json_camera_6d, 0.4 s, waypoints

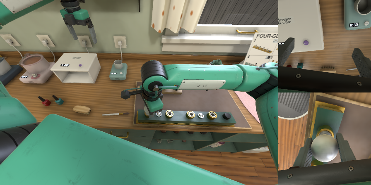R 43 81 468, 1 61 79, -36 -74 58, 43. L -281 -279 536, 0 61 79, 95 25 -20, 110. Base. Camera 1373, 0 -61 -79
{"right": {"position": [0.043, 0.081, 0.468], "rotation": [-0.934, 0.287, -0.212, -0.357, -0.735, 0.576], "gripper": 0.043}, "left": {"position": [-0.281, -0.279, 0.536], "rotation": [0.321, -0.748, 0.581, 0.947, 0.253, -0.197], "gripper": 0.110}, "base": [0.000, 0.000, 0.000]}

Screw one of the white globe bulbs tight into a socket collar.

{"right": {"position": [0.044, 0.081, 0.468], "rotation": [-0.844, -0.424, 0.330, 0.537, -0.672, 0.510], "gripper": 0.037}, "left": {"position": [-0.281, -0.279, 0.536], "rotation": [0.321, -0.748, 0.581, 0.947, 0.254, -0.196], "gripper": 0.110}, "base": [0.000, 0.000, 0.000]}
